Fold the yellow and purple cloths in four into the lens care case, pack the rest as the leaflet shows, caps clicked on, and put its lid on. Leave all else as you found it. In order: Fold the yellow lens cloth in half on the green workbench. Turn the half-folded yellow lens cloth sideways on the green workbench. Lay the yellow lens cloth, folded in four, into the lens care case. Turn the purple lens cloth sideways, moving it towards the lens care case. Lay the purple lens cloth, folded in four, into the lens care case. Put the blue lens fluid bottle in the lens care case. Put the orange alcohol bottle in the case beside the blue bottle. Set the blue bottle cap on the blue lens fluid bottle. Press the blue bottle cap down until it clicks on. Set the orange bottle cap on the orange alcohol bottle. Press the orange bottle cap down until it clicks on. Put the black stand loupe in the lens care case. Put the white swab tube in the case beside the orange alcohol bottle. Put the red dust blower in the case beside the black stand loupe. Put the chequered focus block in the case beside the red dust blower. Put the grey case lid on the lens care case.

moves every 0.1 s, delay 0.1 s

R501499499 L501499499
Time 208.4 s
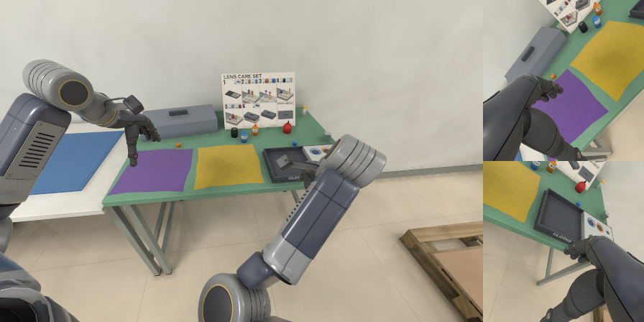C540 R544600334499600500516500599096t515488623i521606624m504606625r487607622l472604602e497595269 L432578355500600500484500401096t515512623i521394624m504394625r487393622l472396602e386575285 E509539

R501498499 L501497499
R501493499e500493500 L501492498e500493500
R501485499e500485499 L501485498e500486500
R501479498e500480500 L501479498e500480500
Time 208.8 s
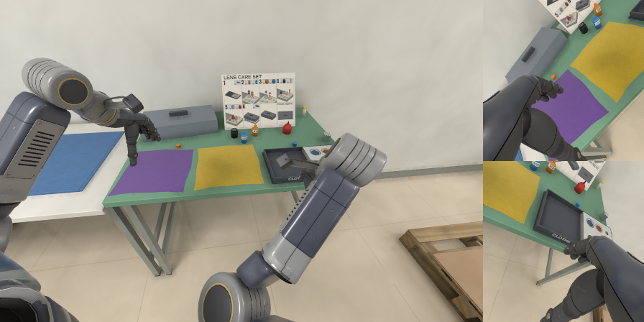C540 R544600334500600500516500599096t515488623i521606624m504606625r487607622l472604602e497595269 L432578355500600500484500401096t515512623i521394624m504394625r487393622l472396602e386575285 E509539

R501475498e500478502 L501474499e501477502
R501475499e500477502 L500474499e501477502
R501477499e500478501 L501477499e501478501
R501479499e500480500 L501479499e500480500
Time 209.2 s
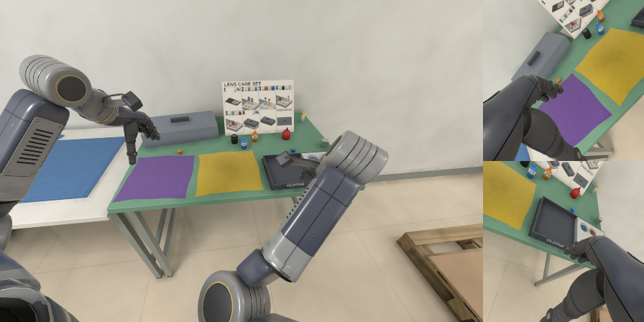C540 R544599334500600500516500599096t515488623i521606624m504606625r487607622l472604602e497594269 L432577355500600500484500401096t515512623i521394624m504394625r487393622l472396602e386574285 E509539

R501478499e500479501 L501478499e500479501
R501479499e500480501 L501479498e500480501
R501481498e500482500 L501480498e500482501
R501482498e500483499 L501481499e500483500
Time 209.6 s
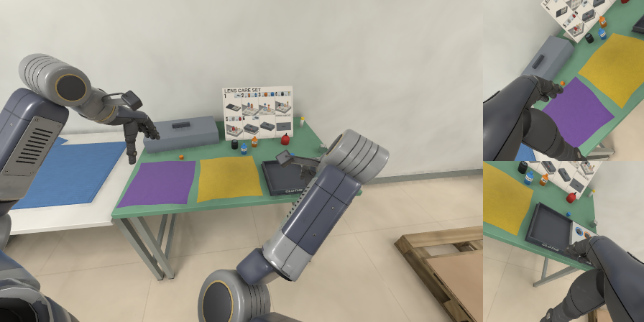C540 R544598334500600500516500599096t515488623i521606624m504606625r487607622l472604602e497594270 L432576355500600500484500401096t515512623i521394624m504394625r487393622l472396602e386574285 E509539

R501482499e500482499 L501481499e500482500
R501481499e500480500 L501480499e500481500
R501482499e500482499 L501482498e500483500
R501488499e501487497 L501488498e500487499
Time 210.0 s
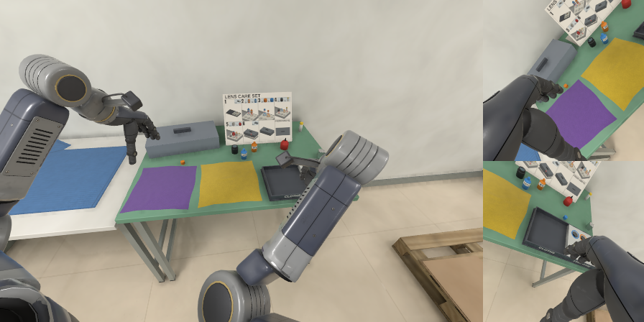C540 R544599334500600500516500599096t515488623i521606624m504606625r487607622l472604602e497595269 L432577355500600500484500401096t515512623i521394624m504394625r487393622l472396602e386575285 E509539

hold
L501499499
hold
hold
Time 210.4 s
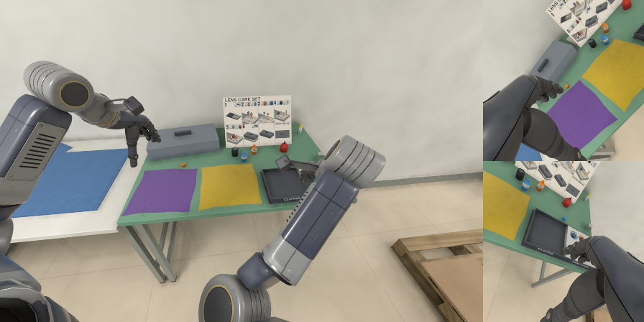C540 R544601334500600500516500599096t515488623i521606624m504606625r487607622l472604602e497596269 L432579356500600500484500401096t515512623i521394624m504394625r487393622l472396602e386576285 E509539

hold
hold
B506500503
B514500508
R501500501 B524499514
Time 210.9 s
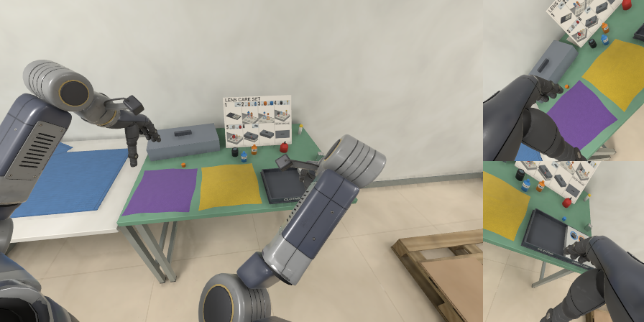C540 R544600334500600500516500599096t515488623i521606624m504606625r487607622l472604602e497596270 L432578356500600500484500401096t515512623i521394624m504394625r487393622l472396602e386575286 E509539

B532499518
B540500522
B545500526
B549499529
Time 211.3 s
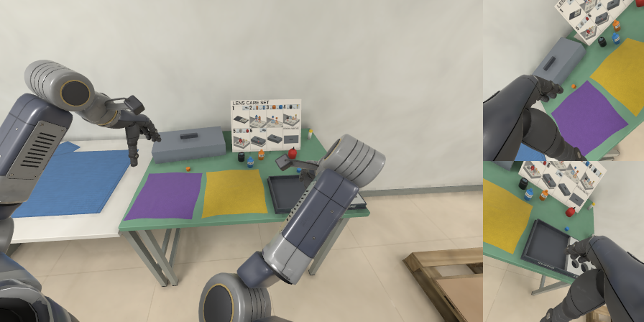C540 R544600334499600500516500599096t515488623i521606624m504606625r487607622l472604602e497596269 L432579356500600500484500401096t515512623i521394624m504394625r487393622l472396602e386575286 E509539

B552499530
B553500530
B552500530
B550500529
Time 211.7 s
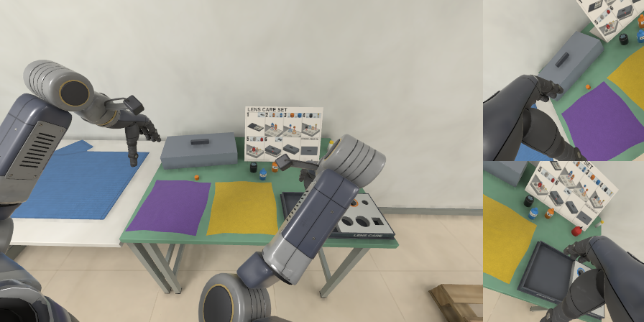C540 R544600334499600500516500599096t515488623i521606624m504606625r487607622l472604602e497596269 L432579356500600500484500401096t515512623i521394624m504394625r487393622l472396602e386575285 E509539

B546500526
B540500523
B533499519
B525499515
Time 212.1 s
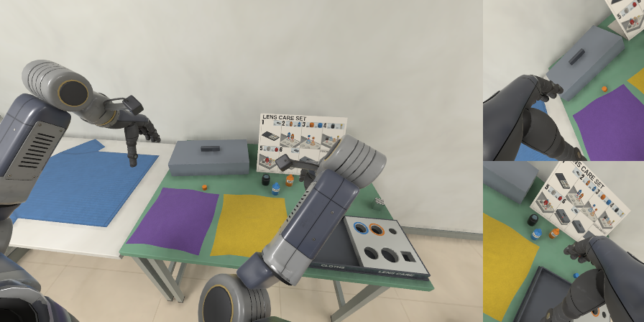C540 R544600333500600500516500599096t515488623i521606624m504606625r487607622l472604602e497596269 L432579355500600499484499401096t515512623i521394624m504394625r487393622l472396602e386575284 E509539

B517500510
hold
hold
hold
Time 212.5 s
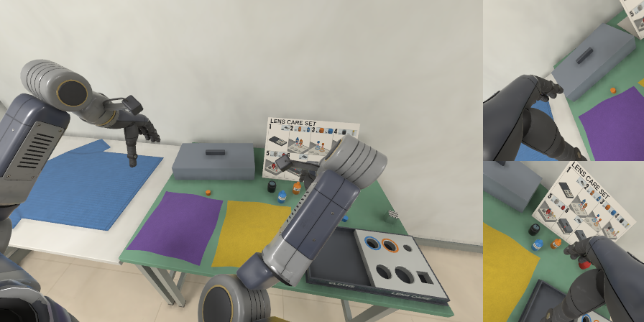C540 R544600333500600500516500599096t515488623i521606624m504606625r487607622l472604602e496595267 L432579355500600499484500401096t515512623i521394624m504394625r487393622l472396602e385575283 E509539

hold
hold
hold
hold
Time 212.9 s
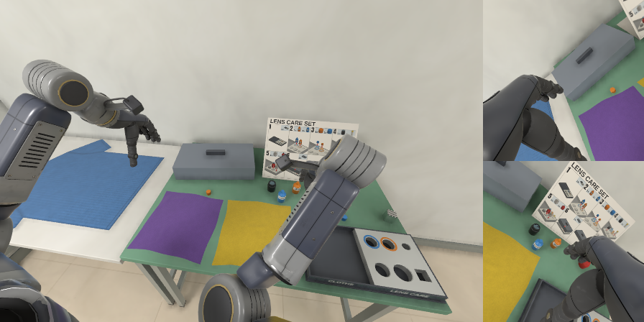C540 R544600334500600500516500599096t515488623i521606624m504606625r487607622l472604602e497596269 L432578356500600500484500401096t515512623i521394624m504394625r487393622l472396602e386575285 E509539

hold
hold
hold
hold
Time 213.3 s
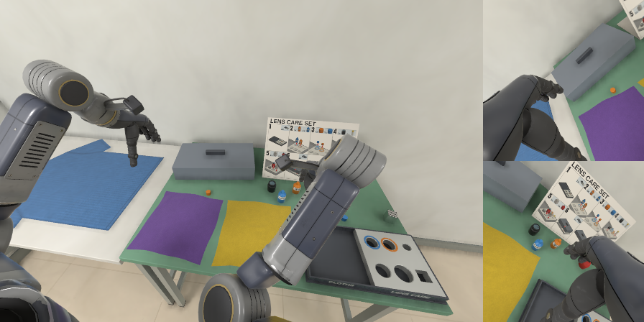C540 R544600333500600500516500599096t515488623i521606624m504606625r487607622l472604602e497596269 L432579355500600500484500401096t515512623i521394624m504394625r487393622l472396602e386575285 E509539

E492512
E477533
E466550
E466549
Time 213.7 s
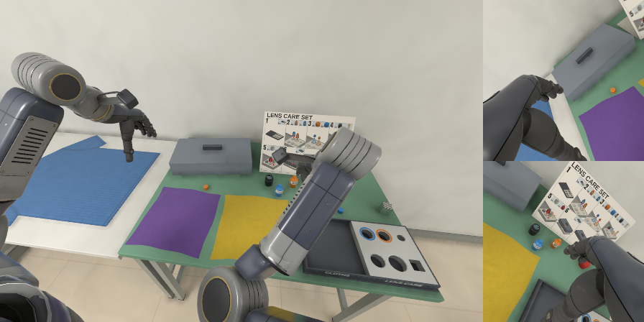C543 R540599335500600500513500599096t515488623i521606624m504606625r487607622l472604602e495594269 L428577354500600500488500401096t515512623i521394624m504394625r487393622l472396602e384574281 E507542

hold
hold
hold
hold
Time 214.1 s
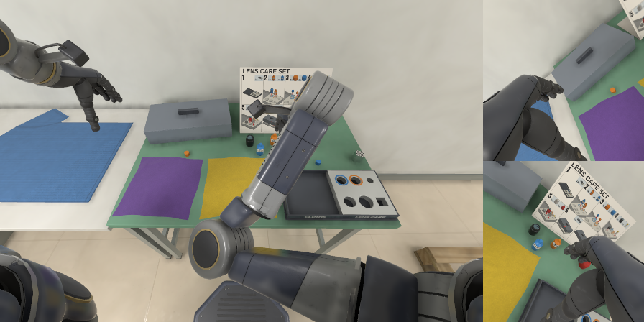C552 R527595341500600500501500600096t515488623i521606624m504606625r487607622l472604602e490591270 L413574346500600500499500400096t515512623i521394624m504394625r487393622l472396602e378570269 E500551

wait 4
R501498501501500500500
R502494504502500500500
R502489506504501500500e504503506
R502484509506501500500e507505509
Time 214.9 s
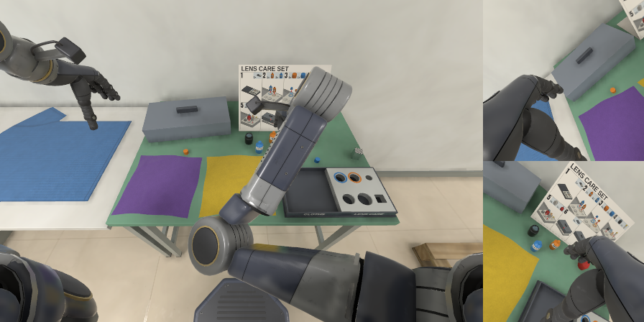C553 R527594343500600501501499600096t515488623i521606624m504606625r487607622l472604602e491590271 L413574346500600500500500400096t515512623i521394624m504394625r487393622l472396602e378570269 E500552

R502480513508501499500e509504512
R502476515509501499500e510503514
R502473516510500499500e512504516
R501469517512500498500e515505518
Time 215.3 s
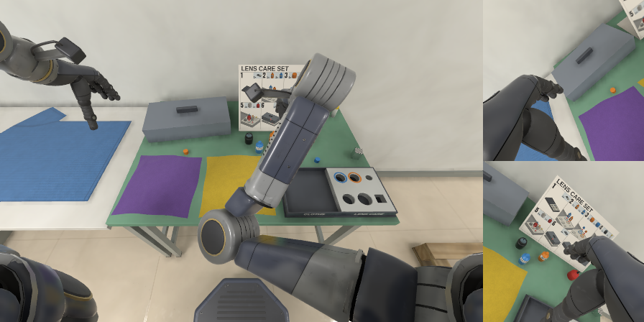C553 R527586349501599513502487599096t515488623i521606624m504606625r487607622l472604602e494592276 L413574346500600500500500400096t515512623i521394624m504394625r487393622l472396602e378570269 E500552

R499467518512500498500e517506519
R498466517512499497500e520505520
R497467516513499496500e523506520
R494469515512498496500e525507520
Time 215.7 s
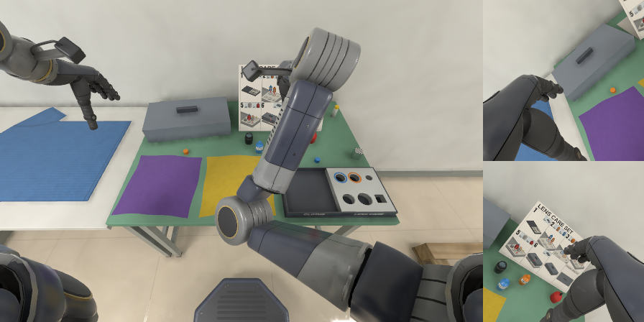C553 R527569359506594532500468595096t515488623i521606624m504606625r487607622l472604602e504595286 L413574346500600500500500400096t515512623i521394624m504394625r487393622l472396602e378570269 E500552

R491472515511497495500e527506520
R490477514510497494500e530507519
R488484513508497493500e533507519
R487491512506496492500e534506517
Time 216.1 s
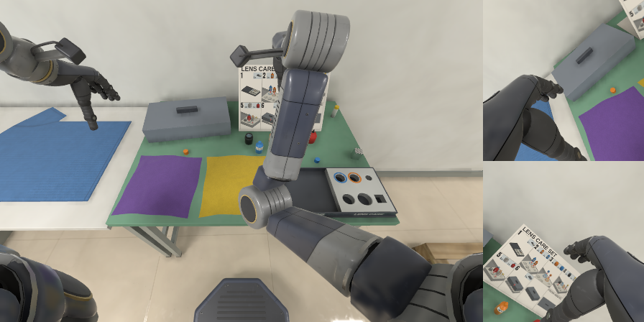C553 R523559365512588546494455589096t515488623i521606624m504606625r487607622l472604602e514596293 L413574346500600500500500400096t515512623i521394624m504394625r487393622l472396602e378570269 E500552

R487498512505496493500e536506515
R488504511504496496500e540506513
R491511509502497499500e542506511
R494518507500497502500e545505509
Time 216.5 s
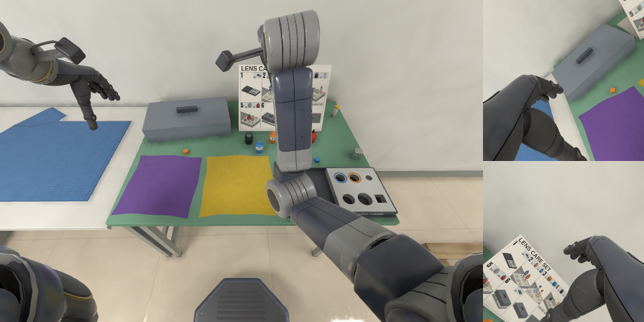C553 R517557372518583553484449585096t515488623i521606624m504606625r487607622l472604602e530599300 L413574346500600500500500400096t515512623i521394624m504394625r487393622l472396602e378570269 E500552

R496526505497497503500e547505506
R499534503494497503500e545504502
R501541501492498504500e543504498
R504546498490499504500e541504495
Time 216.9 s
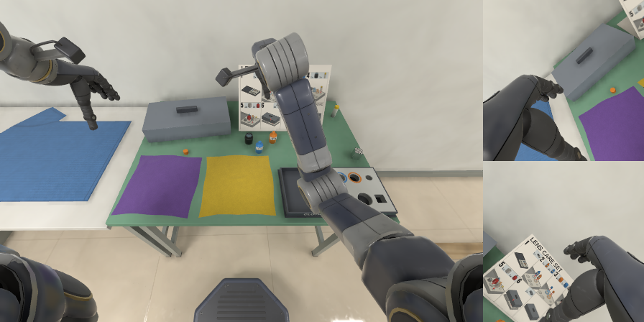C553 R514571375513586549482454587096t515488623i521606624m504606625r487607622l472604602e555601302 L413573346500600500500500400096t515512623i521394624m504394625r487393622l472396602e378570269 E500552

R508549496488500504500e539503493
R510550493487502505500e536502492
R512549491487503505500e532502491
R514548488487504504500e529501490
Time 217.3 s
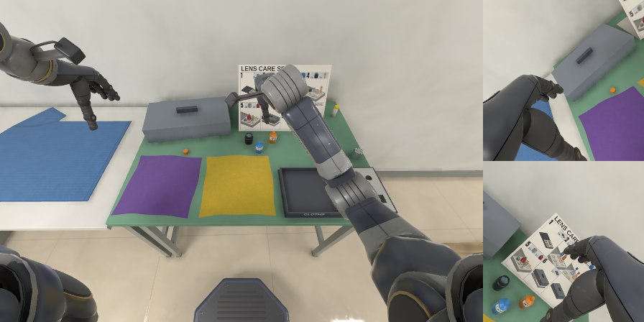C553 R517591373509594534486467593096t515488623i521606624m504606625r487607622l472604602e567602299 L413574346500600500500500400096t515512623i521394624m504394625r487393622l472396602e378570269 E500552

R514545486487504504500e526501489
R513540486488504504500e522501489
R513535486489505503500e518500491
R512530486490505503500e515500492
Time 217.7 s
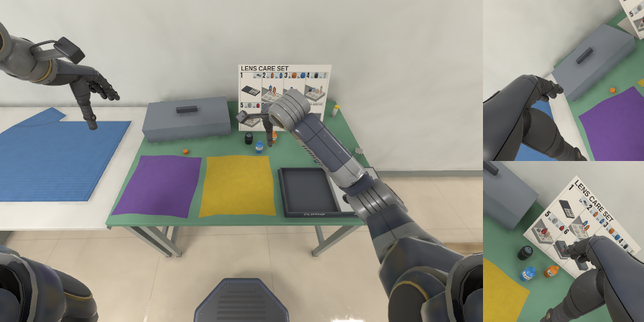C553 R523614366504599513494488599096t515488623i521606624m504606625r487607622l472604602e581603293 L413573346500600500500500400096t515512623i521394624m504394625r487393622l472396602e378570269 E500552

R510524488492504503500e512500493
R507518490494503502500e509500495
R505512493496502501500e505499497
R503505496
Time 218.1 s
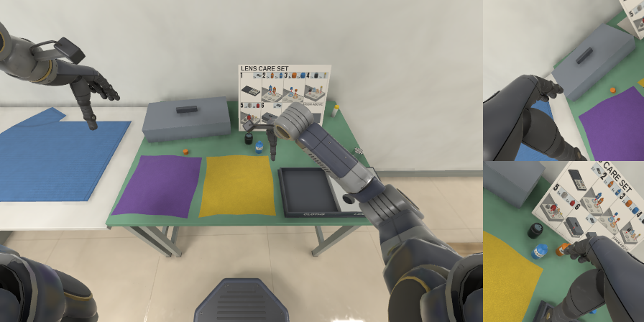C553 R526623361501600502500498600096t515488623i521606624m504606625r487607622l472604602e585603291 L413573346500600500500500400096t515512623i521394624m504394625r487393622l472396602e378570269 E500552

R501501498499500500500
hold
hold
hold
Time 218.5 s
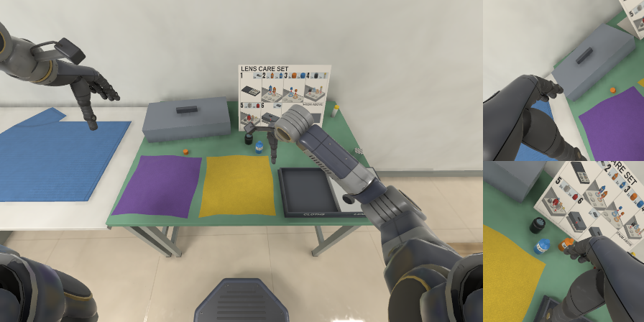C553 R526625360500600500501500600096t515488623i521606624m504606625r487607622l472604602e585604290 L413574346500600500500500400096t515512623i521394624m504394625r487393622l472396602e378570269 E500552

hold
hold
R501498498
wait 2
R501501500t500501500i500499500m500499500r500499500l500499500 L505504501t500499500i500501500m500501500r500501500l500501500
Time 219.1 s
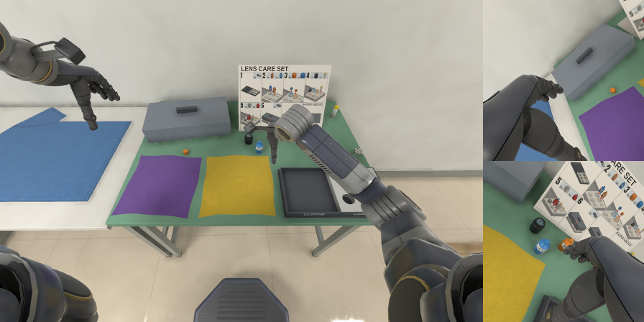C553 R527625360500600500501500600096t515488623i521606624m504606625r487607622l472604602e585603290 L413574346500600500500500400096t515512623i521394624m504394625r487393622l472396602e378570269 E500552

R501503501t500505502i500497501r500496500l500498501 L509510503t500495502i500503501r500504500l500502501
R501505502t500503501m500497500r500497500 L513515505t500497501m500503500r500503500
R501505503t500511503i500493502r500495500l500497502 L516519507t500489503i500507502r500505500l500503502
R501506503t500521503i500489503m500495501 L518522508t500480503i500511503m500505501
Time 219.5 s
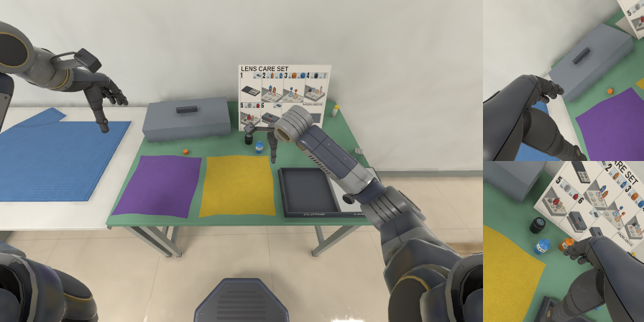C553 R527627361500600500501500600096t515491624i521603625m504604625r488603622l472603603e585604290 L417579348500600500500500400096t515509624i521397625m504396625r488397622l472397603e379573270 E500552

R501507503t500504500i500495500m500495500r500495500l500499501 L519524508t500496500i500505500m500505500r500505500l500501501
R501506504i500499499l500497501 L520525509i500501499r500504500l500503501
R501506504t500493497i500501498m500496499r500495500l500496502 L520525509t500507497i500499498m500504499r500505500l500504502e507510508
R500507504t500499499i500500498m500495500r500496500l500496502 L520524509t500501499i500500498m500505500r500504500l500504502
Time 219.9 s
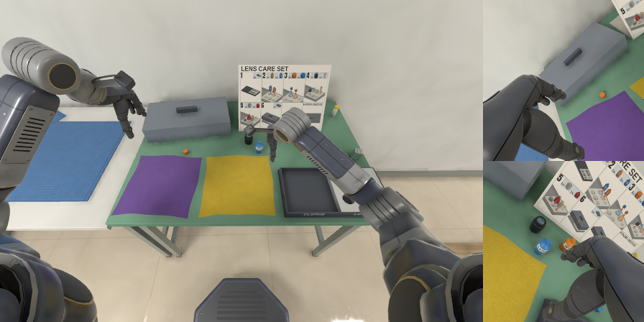C553 R527630363500600500501500600082t515499625i521593628m504599625r488598622l472598606e585605290 L425590352500600500500500400082t515501625i521407628m504401625r488402622l472402606e382579274 E500552

R500507503t500503500i500498498m500495500r500495500l500496502 L519524509t500497500i500502498m500505500r500505500l500504502
R501506503t500504500i500500499m500495500r500496500l500497501 L519524509t500496500i500500499m500505500r500504500l500503501
R501506504t500505500i500497500m500495500r500495500l500496502 L519524509t500495500i500503500m500505500r500505500l500504502
R501507504501500501500t500504500i500496500m500495500r500496500l500497501 L519525509t500496500i500504500m500505500r500504500l500503501
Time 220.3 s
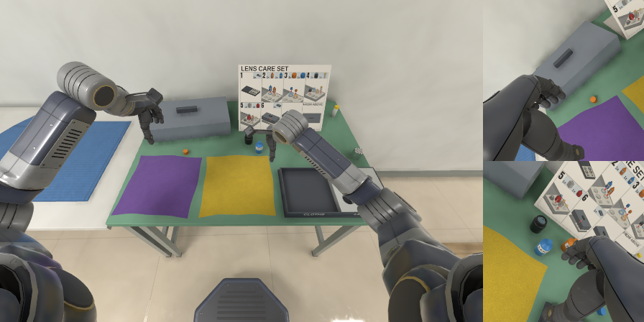C553 R527633366500600500501500600075t515503624i521593626m504592625r488592622l472592608e584605290 L435603357500600500500500400075t515498624i521407626m504408625r488408622l472408608e387585278 E500552

R501507504t500504500m500495500r500495500l500495501 L519525508t500495500m500505500r500505500l500505501e509509508
R501506504t500504500i500496500m500495500r500496500 L520524508t500495500i500504500m500505500r500504500
R501506504t500504500i500496500m500495500r500495500l500495500 L520524509i500504500m500505500r500505500l500505500
R500506504t500504500i500496500m500495500r500496500l500497500 L519524509t500496500i500504500m500505500r500504500l500503500
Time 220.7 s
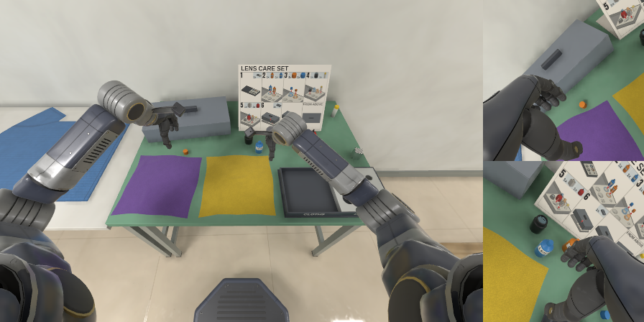C553 R527636368500600500501500600065t515507624i521587626m504586625r488586622l472587609e583606289 L443614362500600500500500400064t515492624i521413626m504414625r488414621l472413609e391589282 E500552

R500506503t500504500i500496500m500495500r500495500l500495500 L519524509t500496500i500504500m500505500r500505500l500505500
R500506503t500504500i500496500m500495500r500495500 L519524509t500496500i500504500m500505500r500505500
R500507504t500504500i500496500m500495500r500495500l500495500e499497503 L519525508t500496500i500504500m500505500r500505500l500505500
R501507504t500504500i500496500m500495500r500495500 L519524509t500496500i500504500m500505500r500504500
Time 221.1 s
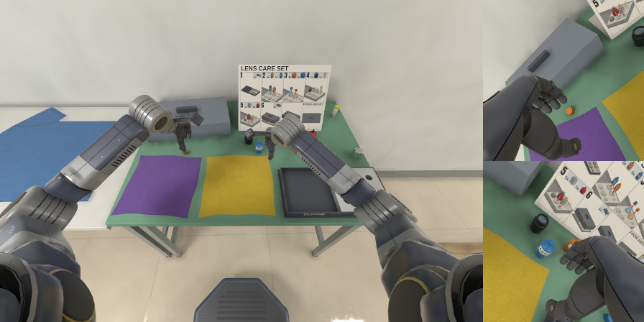C553 R526640370500600500500500600055t515512624i521582626m504580625r488580622l472581609e582606290 L451625366500600499500499400054t515488624i521418626m504420625r488420622l472419609e397594285 E500552

R501506504t500504500i500495500m500495500r500495500l500495500 L519524509t500496500i500505500m500505500r500505500l500505500e513506509
R500506503t500504500i500495500m500495500r500496500 L519525509501500500500t500496500i500505500m500505500r500505500e514506509
R500506503t500504500i500495500m500495500r500495500l500495500 L518524509t500496500i500505500m500505500r500505500l500505500e515507509
R500506503t500504500i500494500m500496500 L518522508t500496500i500506500m500504500r500504500e516506509
